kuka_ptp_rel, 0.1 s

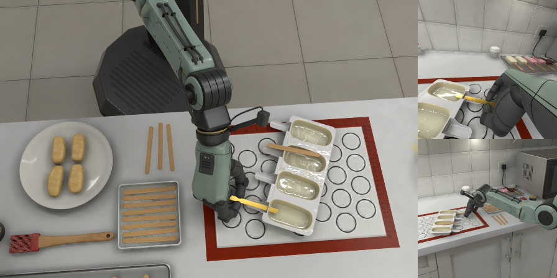R joints -69 29 67 -18 -53 66, 369 693 1, -13 45 -88, 96 30 1, 0, tips 22 43 128, 25 67 130, 8 53 80, -13 49 71. Torso joints 727. Camera 568 782 865, -29 -25 -93, -66 75 0

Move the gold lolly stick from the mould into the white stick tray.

PTP_REL {A1 0.32, A2 -0.48, A3 0.81, A4 0.34, A5 -0.21, A6 -0.50}
GRIP(0.5)
